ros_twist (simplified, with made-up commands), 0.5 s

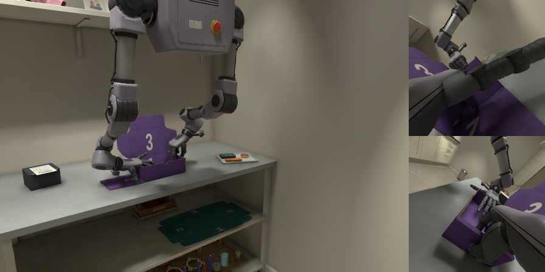R 276 -87 47, 2 10 -99, -3 99 10, 1, tips 16 32 123, 21 53 122, 5 44 57, -12 43 56, -28 40 51. L 268 102 -6, 8 -47 -88, 1 88 -48, 96, tips 122 -1 32, 28 -127 113, 5 -132 118, -18 -127 112, -48 -137 54. Base. Camera -894 579 461, 79 -57 -21, -58 -81 0

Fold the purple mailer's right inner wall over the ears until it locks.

right_twist: {linear: {x: 0.000, y: -0.001, z: -0.008}, angular: {x: 0.00, y: 0.00, z: 0.00}}
right_gripper: {position: 0.000}
right_thumb: {thumb_x: -0.001, thumb_y: -0.011, thumb_z: 0.003}
right_index: {index_x: 0.000, index_y: 0.011, index_z: 0.004}
right_middle: {middle_x: 0.000, middle_y: 0.000, middle_z: 0.000}
right_ring: {ring_x: 0.000, ring_y: 0.000, ring_z: 0.000}
right_little: {little_x: 0.000, little_y: 0.000, little_z: 0.000}
left_twist: {linear: {x: 0.000, y: 0.000, z: 0.000}, angular: {x: 0.00, y: 0.00, z: 0.00}}
left_gripper: {position: 0.096}
left_thumb: {thumb_x: 0.000, thumb_y: 0.000, thumb_z: 0.000}
left_index: {index_x: 0.000, index_y: 0.000, index_z: 0.000}
left_middle: {middle_x: 0.000, middle_y: 0.000, middle_z: 0.000}
left_ring: {ring_x: 0.000, ring_y: 0.000, ring_z: 0.000}
left_little: {little_x: 0.000, little_y: 0.000, little_z: 0.000}
cmd_vel: {linear: {x: 0.000, y: 0.000}, angular: {z: 0.000}}
